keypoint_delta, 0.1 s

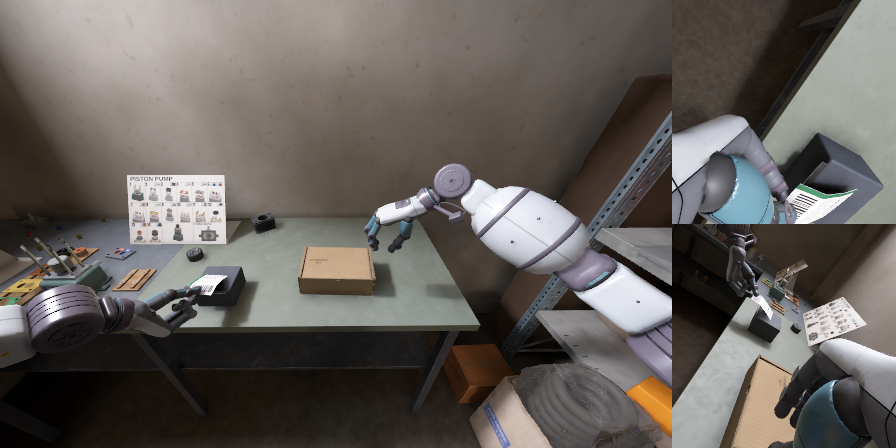R 142 419 528, -12 99 7, -97 -13 19, 26, tips 22 35 153, 30 82 154, 6 81 154. L -387 502 420, 41 19 89, 0 -98 21, 0, tips 22 -51 152, 25 -67 155, 8 -54 86. Base. Head 0 33. Camera 623, 0 54 84, 100 0 0

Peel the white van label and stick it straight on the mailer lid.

R479498560511501495501503488t500500500i500500500m500501500 L518455492500499499501499499t501495498i501505498m500500497 B500500500
